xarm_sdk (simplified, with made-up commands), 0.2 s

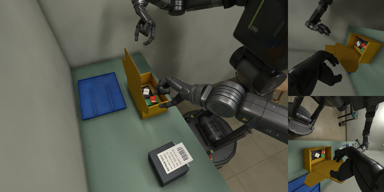R 507 -214 282, 48 31 -82, -68 72 -12, 35, tips 15 22 125, 24 72 125, 6 72 125, -10 40 66, -21 39 59. L 527 112 244, 65 -19 -73, 7 98 -20, 35, tips 15 -22 124, 24 -72 126, 7 -71 125, -10 -40 66, -22 -39 60. Base. Camera 675 424 676, -17 -61 -77, -96 27 0
right.set_servo_cartesian([506.7, -213.6, 282.1, -171.6, 33.7, -132.3])
right.set_gripper_position(307)
right.move_thumb(14.9, 22.1, 124.5)
right.move_index(23.7, 71.9, 125.2)
right.move_middle(6.3, 71.6, 125.2)
right.move_ring(-9.9, 40.3, 65.7)
right.move_little(-21.0, 38.9, 59.3)
left.set_servo_cartesian([526.8, 111.9, 244.3, -164.8, 40.7, -174.0])
left.set_gripper_position(308)
left.move_thumb(15.0, -21.7, 124.2)
left.move_index(23.7, -71.6, 125.5)
left.move_middle(6.5, -71.4, 125.3)
left.move_ring(-9.7, -40.3, 66.2)
left.move_little(-21.6, -39.2, 60.1)
base.move(0.0, 0.0, 0.0)

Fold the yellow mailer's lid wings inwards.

right.set_servo_cartesian([548.1, -235.8, 235.2, -161.8, 35.2, -115.9])
right.move_thumb(15.0, 21.8, 124.6)
right.move_index(23.9, 71.8, 125.5)
right.move_middle(6.2, 71.4, 125.4)
right.move_ring(-10.0, 39.6, 65.7)
right.move_little(-20.7, 38.8, 59.4)
left.set_servo_cartesian([528.6, 105.9, 226.5, -178.9, 44.2, -195.4])
left.set_gripper_position(310)
left.move_thumb(15.2, -21.5, 124.3)
left.move_index(23.7, -71.4, 125.6)
left.move_middle(6.6, -71.6, 125.3)
left.move_ring(-9.7, -40.3, 66.3)
left.move_little(-21.4, -39.3, 60.1)
base.move(0.1, 0.0, 0.0)
